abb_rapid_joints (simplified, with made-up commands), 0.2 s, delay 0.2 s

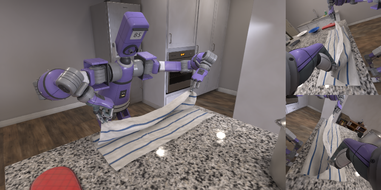R joints 115 74 -69 88 123 -92 -52, 450 -338 136, -12 3 -99, 27 96 0, 0, tips 15 39 123, 17 53 124, 7 45 63, -10 43 56. L joints 104 68 -55 99 120 -89 -31, 439 253 137, -22 -8 -97, -34 94 0, 0, tips 15 -38 126, 17 -52 126, 6 -45 63, -10 -43 56. Torso joints 393. Camera 1047 -598 476, -74 57 -34, 62 79 -2
T_ROB_R: MoveAbsJ [115.4,74.0,-69.1,88.1,123.2,-92.2,-51.8], v10, fine, tool0;
T_ROB_R: g_MoveTo 0.0;
T_ROB_R: Set_thumb [15.0,39.1,123.3];
T_ROB_R: Set_index [16.6,52.9,124.3];
T_ROB_R: Set_middle [6.9,45.4,62.6];
T_ROB_R: Set_ring [-9.8,42.6,56.2];
T_ROB_L: MoveAbsJ [103.6,68.1,-54.8,98.7,120.2,-89.0,-31.1], v10, fine, tool0;
T_ROB_L: g_MoveTo 0.0;
T_ROB_L: Set_thumb [14.6,-38.2,125.7];
T_ROB_L: Set_index [16.5,-51.9,125.7];
T_ROB_L: Set_middle [6.4,-44.8,62.5];
T_ROB_L: Set_ring [-10.3,-42.9,55.7];
Set_torso [392.7];

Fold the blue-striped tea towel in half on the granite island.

T_ROB_R: MoveAbsJ [112.2,61.5,-71.5,69.2,120.3,-93.7,-58.8], v400, fine, tool0;
T_ROB_R: Set_thumb [16.3,50.9,119.1];
T_ROB_R: Set_index [18.6,40.9,119.2];
T_ROB_R: Set_ring [-9.7,42.7,56.1];
T_ROB_L: MoveAbsJ [103.0,55.8,-59.7,76.6,118.7,-93.6,-39.2], v500, fine, tool0;
T_ROB_L: g_MoveTo 0.5;
T_ROB_L: Set_thumb [17.2,-59.7,117.9];
T_ROB_L: Set_index [20.1,-33.5,118.4];
T_ROB_L: Set_middle [6.4,-44.6,63.1];
T_ROB_L: Set_ring [-10.3,-42.7,55.9];
Set_torso [394.1];
